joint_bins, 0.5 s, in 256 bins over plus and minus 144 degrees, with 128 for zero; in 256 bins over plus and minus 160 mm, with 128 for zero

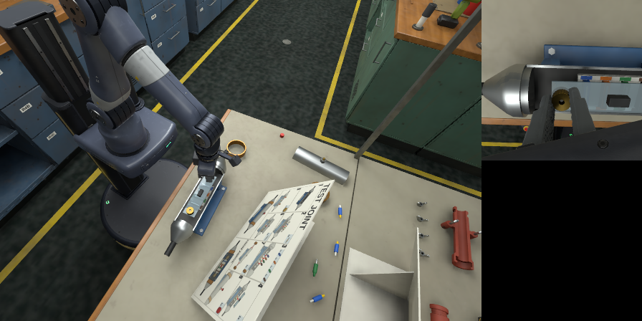R joints -1 25 102 0 53 155, 439 10 106, 1 0 -100, 44 -90 0, 20. Torso joints 455. Base. Camera 680 -304 785, -23 51 -83, 86 51 8

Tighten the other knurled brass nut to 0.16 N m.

128 128 128 128 128 128 82 128 128 128 128
